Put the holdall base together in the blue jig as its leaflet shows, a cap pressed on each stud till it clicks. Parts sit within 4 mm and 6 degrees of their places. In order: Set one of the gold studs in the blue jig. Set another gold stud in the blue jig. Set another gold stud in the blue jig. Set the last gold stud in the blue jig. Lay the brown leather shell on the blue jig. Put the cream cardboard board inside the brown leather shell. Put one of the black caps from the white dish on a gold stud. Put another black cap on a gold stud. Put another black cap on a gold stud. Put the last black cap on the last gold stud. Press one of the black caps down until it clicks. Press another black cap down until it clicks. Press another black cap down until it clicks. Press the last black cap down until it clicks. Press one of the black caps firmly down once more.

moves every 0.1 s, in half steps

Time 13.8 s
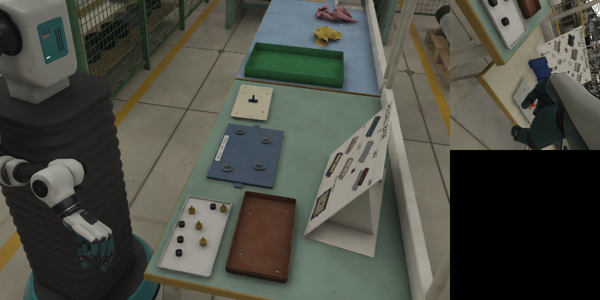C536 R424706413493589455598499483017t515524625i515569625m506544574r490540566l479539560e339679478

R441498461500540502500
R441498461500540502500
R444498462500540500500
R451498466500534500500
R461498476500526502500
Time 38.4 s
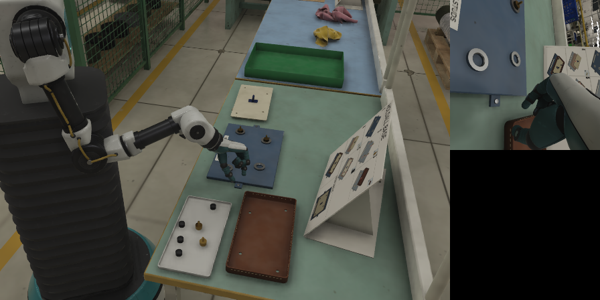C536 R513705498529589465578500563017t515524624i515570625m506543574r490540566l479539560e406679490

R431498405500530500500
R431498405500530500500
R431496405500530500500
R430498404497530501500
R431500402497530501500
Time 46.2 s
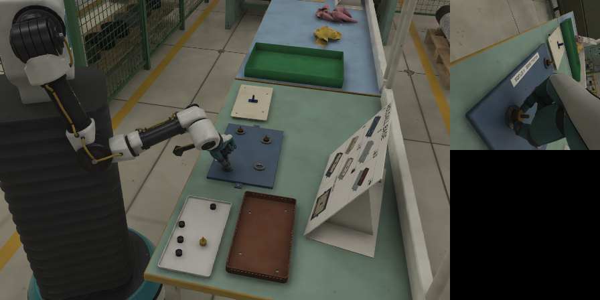C536 R507714526545589501498500600006t515532624i515562626m507544565r490542557l478541552e411678491

Rt500499500i500501500
Rt500497500i500503500
Rt500496500i500505500
hold
hold
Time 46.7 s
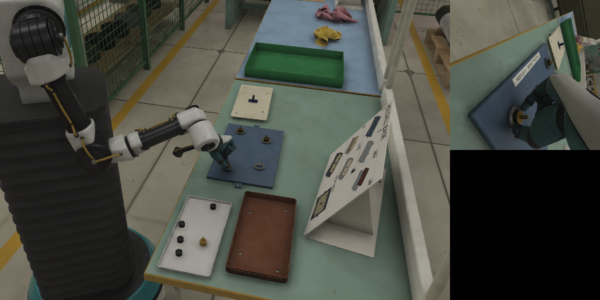C536 R507715525545589501498500600013t515527625i515566626m507544565r490542557l478541552e411678491

Rm500500502r500500502l500499502
Rr500499502
Rm500500502r500499502
Rm500500502r500499502l500500501
hold
Rm500500502r500500502l500500502
Rm500499503r500500502
Rm500499504r500499504
Rl500500502
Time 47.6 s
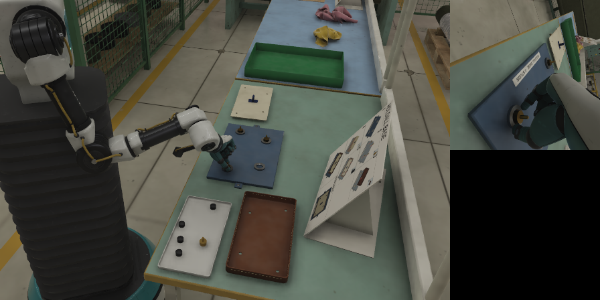C536 R507715525545589501498500600013t514527625i515567626m507543571r490540563l478540556e411678491

R497480498500502500500t501498500i500502500m500500502r500500502
R496450491500506500500m500500502r500500502
R494438474500516500500l501500501
R488452455500530500500m499501502l501499502
R484476438500538500500
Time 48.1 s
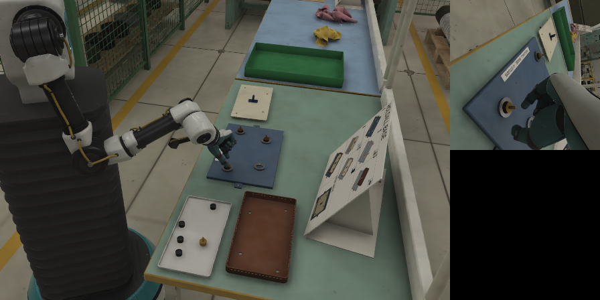C536 R505706519545589495511500599016t515525625i515569626m506543574r490540566l479540559e409678487

R483490431500542500500
R485496432500542500500
R484498434500542500500
R486498435498542499500
R486498435498542499500
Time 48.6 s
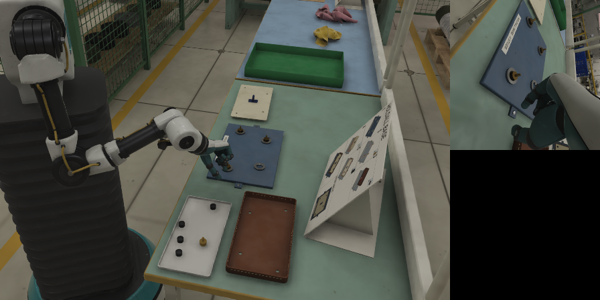C536 R502705502541589480544499590016t515525625i515569626m506543574r490540566l479539559e399679476

R487498433498544499500
R486498430500544500500
R486498430500542500500
R485496432498542499500
R487498433497542501500
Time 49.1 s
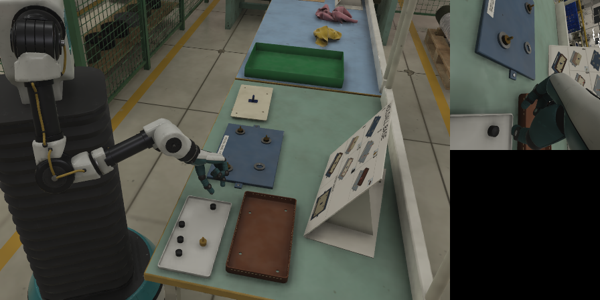C536 R498705485532589468573499569016t515525625i515569626m506543574r490540566l479539559e392677467

R487498433497544501500
R488498431499542502500
R488498431500542500500
R488498431498542499500
R488498431498544499500
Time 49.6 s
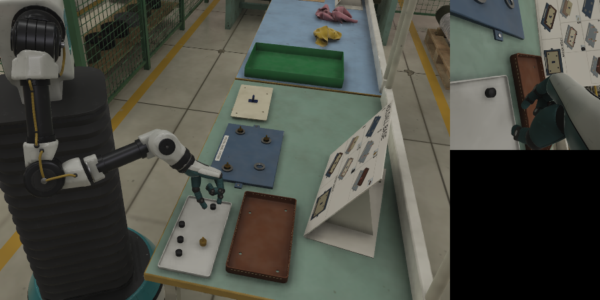C536 R495705469520589460590500543016t515525625i515569626m506543574r490540566l479539559e389673458

R487498433498544499500
R488498431500542500500
R488498431499542502500
R489498430499542502500
R488506439497538501500
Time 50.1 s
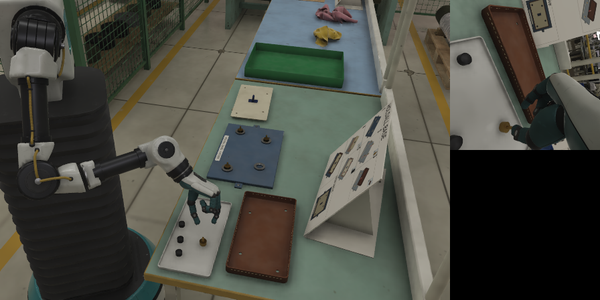C536 R491705452504589456600500509016t515525625i515569626m506543574r490540566l479539559e389667448

R490518451498530499500
R494520469498520499500
hold
hold
hold
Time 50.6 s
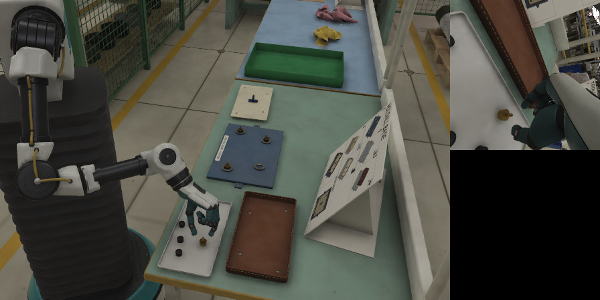C536 R490708445498589455600500494016t515525625i515569626m506543574r490540566l479539559e390667447

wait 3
R501498503
hold
hold
R501520503
R501540503
R501546503
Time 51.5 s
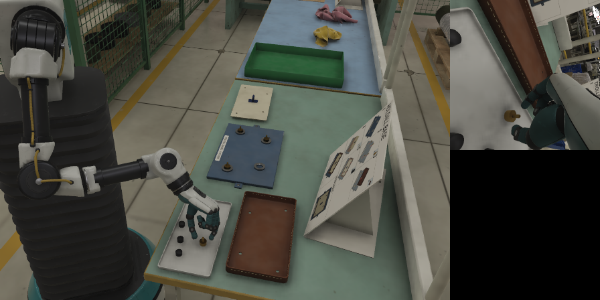C536 R490714445497589455600500494016t515525625i515569626m506543574r490540566l479539559e389668450

R501532503500500500500
R499516502
R499506502
hold
Rt500506500i500494500
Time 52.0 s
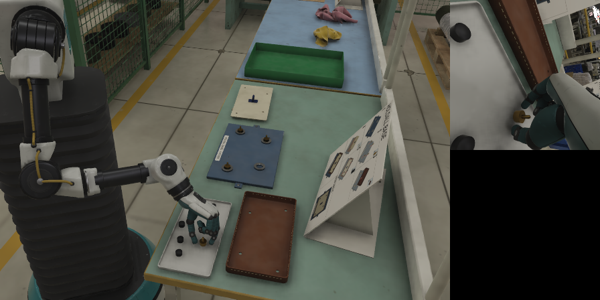C536 R490717445497589455600500494016t515525625i515569626m506543574r490540566l479539559e389670452

hold
Rt500506500i500493500
Rt499505500i500493500
Rt499505500i500493500
Rt500504498i500495498
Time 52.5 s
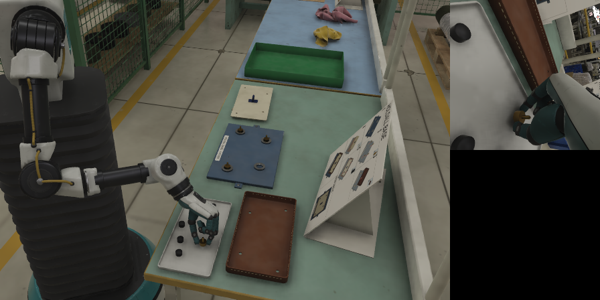C536 R490717445497589455600500494007t514530625i515562627m506544574r490540566l479539559e389670452

Rt501508497i501492497m500500497r500500497l500500498
hold
Rt502511498i502491498r500500497l501500497
Rt501510498i501491498m500500497r500500497
Rm500500497r500500497l501501498
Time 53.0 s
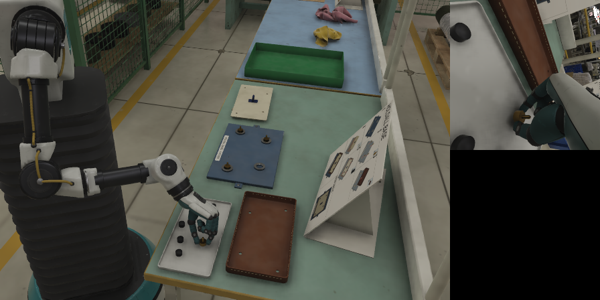C536 R490717445497589455600500494006t515531625i515561626m506544571r490540562l479539556e389670452

Rm500500497r500500497l500500498
Rm500500497r500500497l500500498
hold
R503480504m500500497r499501498l500501498
R504448509500498500500
R514430528500488500500t502509497m500500497
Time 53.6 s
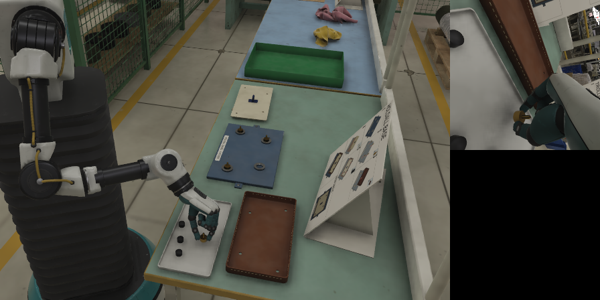C536 R491711446498589455600499495006t515531625i515561626m506544566r490541558l478540553e389669451

R527440558499474502500
R541460582499464502500t502509498r500502499l500501499
R546480594500460500500
R548492595500458500500
R546498594500458500500
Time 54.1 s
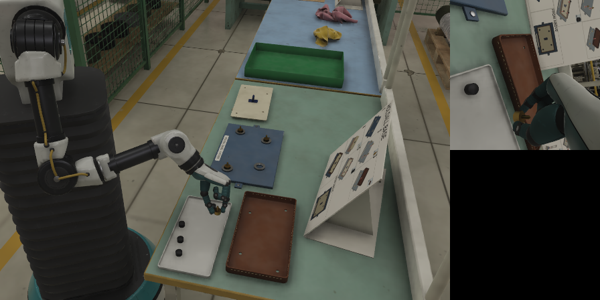C536 R501705465511589456597500524007t515531625i515561626m506544564r490542557l478541552e395674462

R546496594500458500500
R546496594501458498500
R546496594503458499500
R546498594503456499500
R545496591500458500500
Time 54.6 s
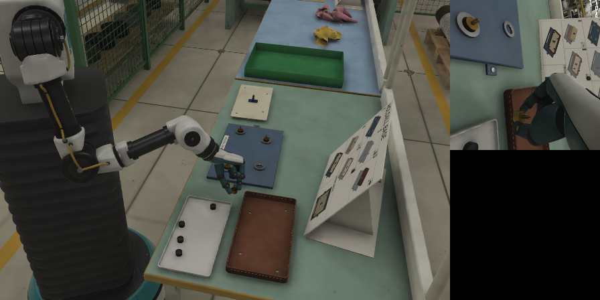C536 R513705487525589463583500556007t515531625i515561626m506544564r490542557l478541552e404678480

R545496591500458500500
R544496593500458500500
R544496593501458498500
R545496591501458498500
R547496592501458498500
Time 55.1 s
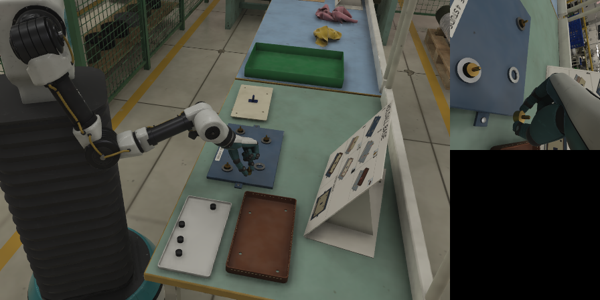C536 R524705509537589473559500581007t515531625i515561626m506544564r490542557l478541552e416676494

R547498592500458500500
R544502593502456501500
R538516580503462499500
R526536556501474498500
R511540529501488498500
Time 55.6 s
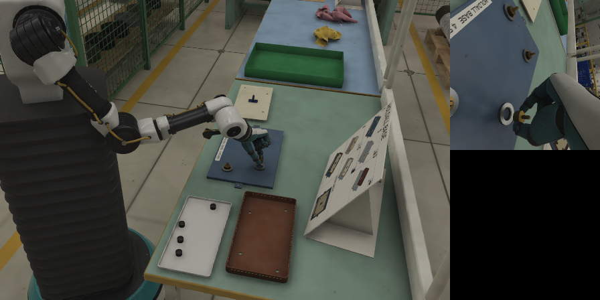C536 R534710528543589485533500594007t515531625i515561626m506544564r490542557l478541552e429670504

R501524510
R499504502
R497496501500500500500
hold
hold
hold
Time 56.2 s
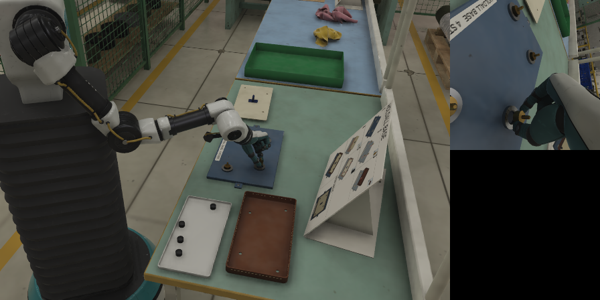C536 R534712529543589485533500595007t515531625i515561626m506544564r490542557l478541552e430669504

hold
hold
R496496500
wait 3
R497504501
R497512501498498499500t500507498i501493498
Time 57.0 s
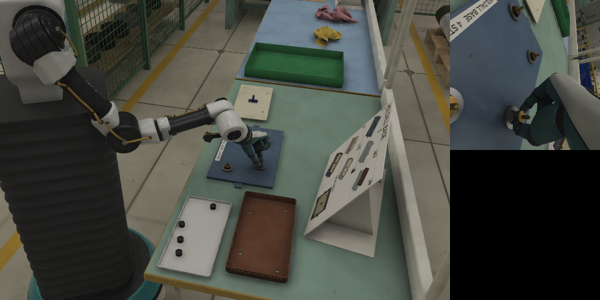C536 R534713528543589485533500594007t515531625i515561626m506544564r490542557l478541552e430670504

R496512500t500502499i500498499
Rt500499500i500501500
Rt500497500i499504500
Rt500495500i499505500
Rt500494500i499508500m500499504r500499504l500500502
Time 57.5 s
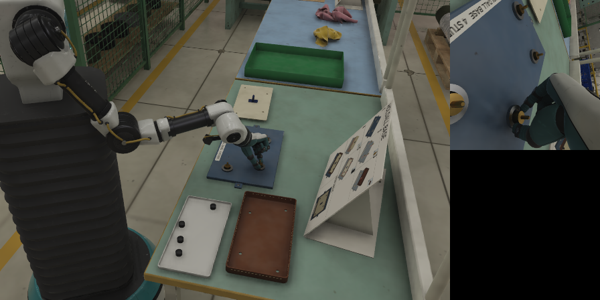C536 R534714528543589485532500595011t515527625i515563626m506544564r490542557l478541552e429670504

Rt500498500m500500504l501498505
Ri500503500m500500504l500499504
Ri500499499m500500502r500500502
Rt500501499m500500502r500500502l500500502
Rm500500502
Rt500501500i500499500m500500502r500500502
Rm500500502r500500502l500500501
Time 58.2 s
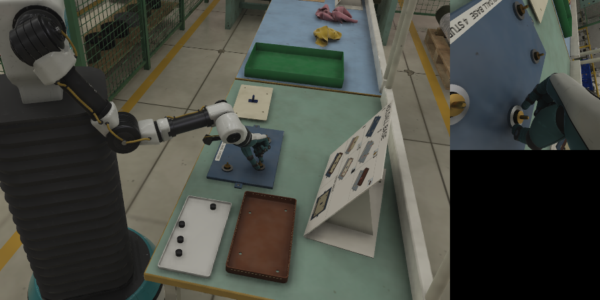C536 R534715528543589485532500595014t515526624i515568625m506543571r490541564l478540558e429670504

Rm500500502r500500502l500500501
R499482502m500500502
R499458502m500500502r500499501
R496432495503504499500m500500502r500499501l501499501
R493416484505510498500m500500502
R490422469510518499500
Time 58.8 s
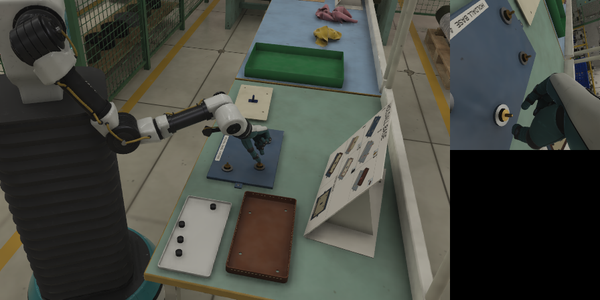C536 R533704527543589485534499594014t515526625i515568625m506543573r490540566l479539559e429670503

R487440458512526500500
R484462455512528500500
R486474463510524499500
R491482475507516499500
R495488488
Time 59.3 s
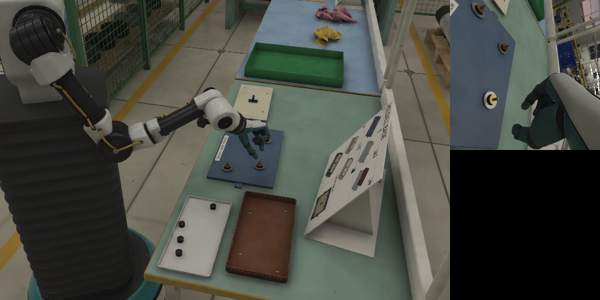C536 R531695518541590485551490585014t515526625i515568625m506543574r490540566l479539559e425673496

R497494498
hold
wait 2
Rt500496500i500505501m500501504r500500501
Rt500484502i501517503m499504521r500497512l500499504
Rt500471501i504530501m497525543r498512541l501501526
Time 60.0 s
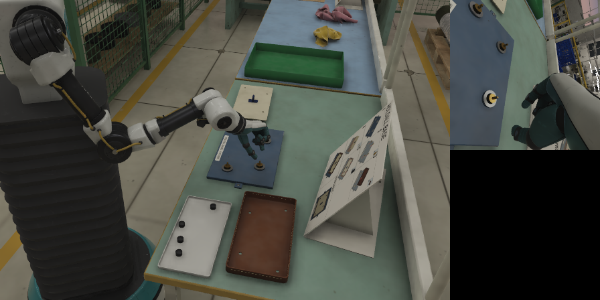C536 R531695518541590485552490585022t515522625i515574627m506543580r490539569l479539560e425673496

Rt500467498i505530498m496548544r497546554l497524546
Rt500476496i505520496m499557528r497565541l492558540
Rr499554515l491560518
Rm501520501l497539498
Rr500510498l501514495
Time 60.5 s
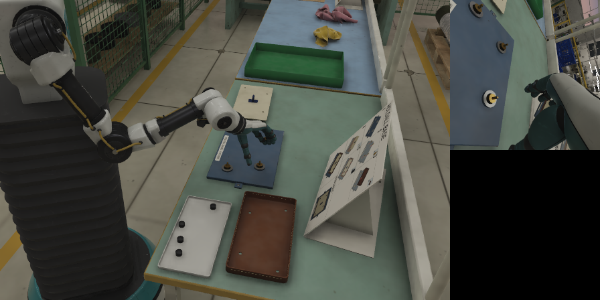C536 R531695518541590485552490585096t515488623i521602625m504602625r487601623l471594607e425673496

Rr500504499l501506497
R495498493503504499500t500516502i500491500m500488500r500490500l500494503
R491498475507514499500t500517502i500490500m500488500l500491504
R486500456510524499500t500515501i500489500m500489500r500489500l500490504
R480502441514532499500t500510500i500490500m500488500r500489500l500490502
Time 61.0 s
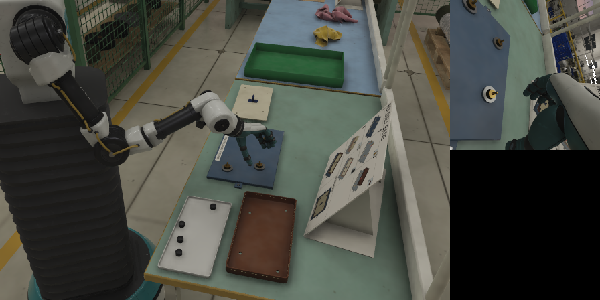C536 R529695513540591486559487580075t515504625i521592625m504594625r487595622l472592608e422674492

R477504435515536497500t500511500i500489500m500488500r500489500l500485501
R478504433517538498500t500513500i500489500m500488500r500489500l500486501
R479504431517538498500t500511500i500490500m500488500r500489500l500488500
R479504431517538498500t500509500i500488500m500488500r500488500l500488500
R479504431515536497500t500509500i500488500m500488500r500488500l500489500
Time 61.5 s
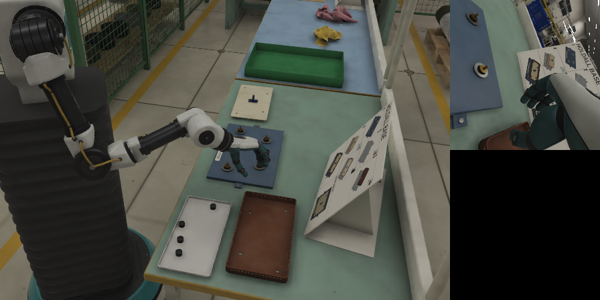C536 R525696499537592487578477559044t515518625i520578626m504577626r487579622l472574609e412676479

R478504433515536497500t500510500i501487500m500487500r500487500l500495500
R478504433517538498500t500510500i501494500m500494500r500492500l500496500
R478504433517538498500t500505500i500494500m500494500r500494500
R479504431517538498500t500502499i500497499m500498499r500496500
R479504431515536497500t501509497i499492498m500495499
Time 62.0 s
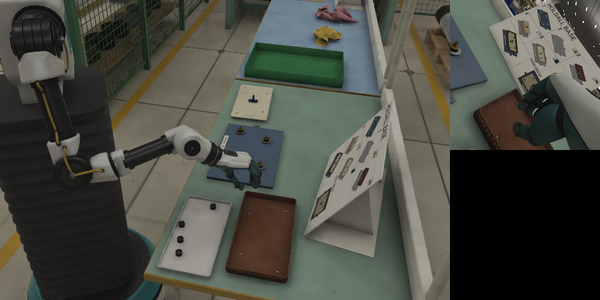C536 R520698482535593489591469529018t515530625i521564626m504564626r487564622l472565609e403675466

R479504431515538497500t500502500i500499500m500499500
R479504431517538498500
R480506434517538498500
R478512433517538498500
R482526442514534499500
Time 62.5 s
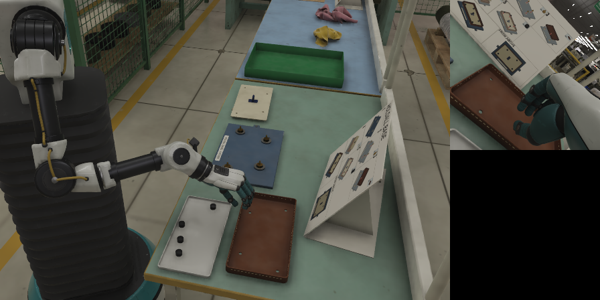C536 R514700464534594492593465492014t515532625i521561626m504562625r487562622l472564609e397670453

R487542458510524499500
R494546478505514498500
R497528494
hold
hold
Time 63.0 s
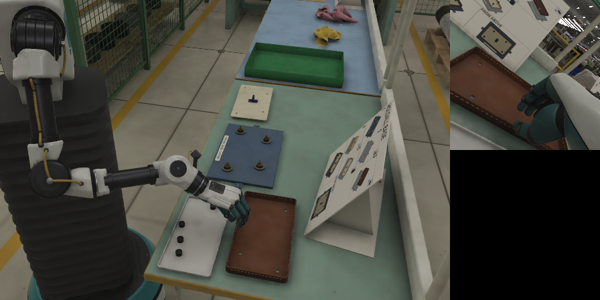C536 R513708458534594493592465479014t515532625i521562626m504562625r487562622l472564609e395670453

R499498502
R499500502
R499518502
R500538504499498502500
R500546504
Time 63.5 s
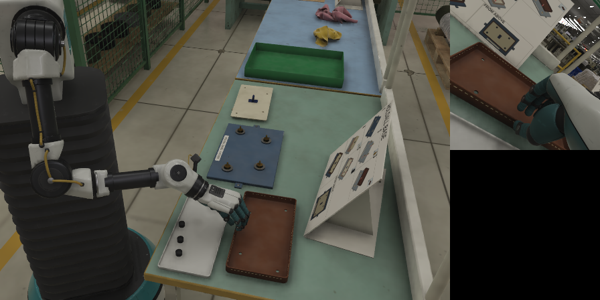C536 R512713458533594493592466480014t515532625i521562626m504562625r487562622l472564609e395671455

R501534503
R499518502
hold
hold
Rt500505500i500495500m500495500r500494500l500495500
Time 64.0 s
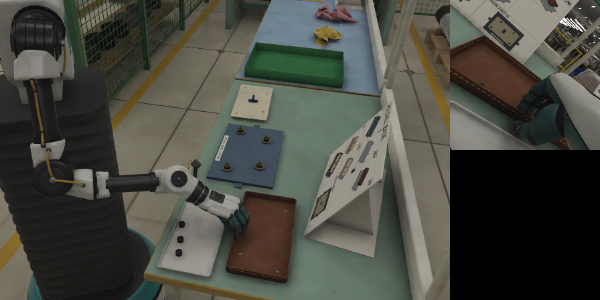C536 R512717458533594493592466480014t515532625i521562626m504562625r487562622l472564609e395672457

Rt500506500i500494500
Rt500506500i500494500m500494500r500494499l501494500
Rt500506500i500494500m500494500r500494499l501494500
Rt500506500i500494500m500494500r500494500l500494500
Rt500505498i500496499m500498499r500499500l500493500
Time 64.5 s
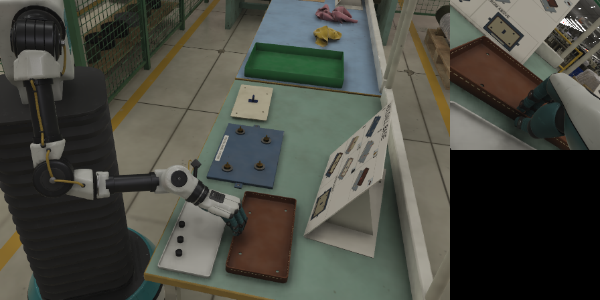C536 R513716458533594493592466481001t515538626i521554627m504554626r487554623l472554609e395672457

Rt502520491i499490495m500496497r501496498
Rt504533483i498483491m501493495r501494497
Rt505537479i498481489m501492495
Rt505536480i500480490m501491495l501497499
Rt505534481i501478489m500490495
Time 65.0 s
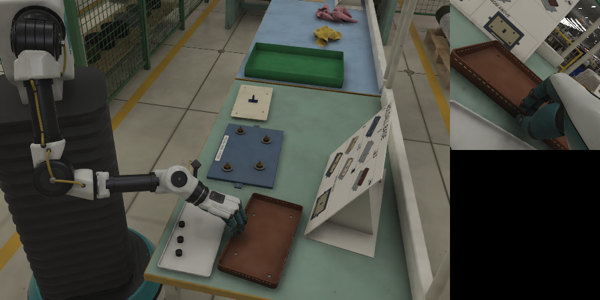C536 R512717458533594492592466481000t516542623i520555626m505553625r487552621l473550609e395672457

Rt504533482i499477489l500498499
R502494501l499500500
hold
hold
R501496503
hold
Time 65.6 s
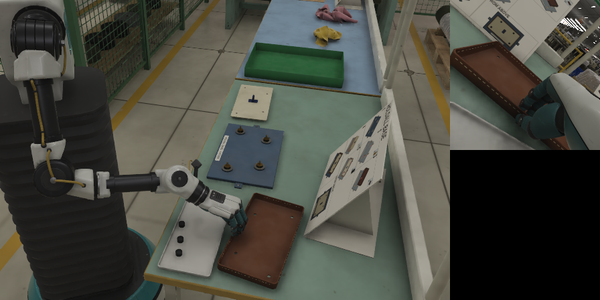C536 R513717458533594492592466481000t516542623i521555626m503553625r487552621l472549609e395672457

hold
R499474502499496497500
R497452501497492496500
R497432501496488495500
R497430501496486495500t502532483i498476488m502491496l501500500
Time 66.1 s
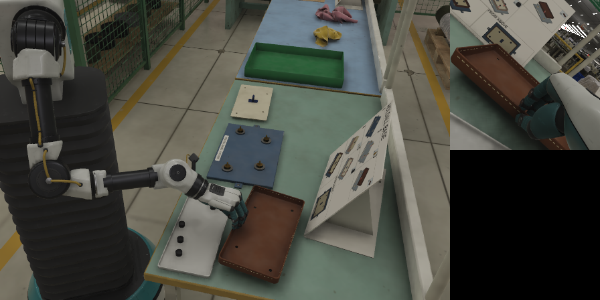C536 R513708458535593493592464486000t517543623i521555626m503553625r487551621l472549609e394670453

R499432502496486495500
R499442502497488496500
R499464502
R499482502
hold
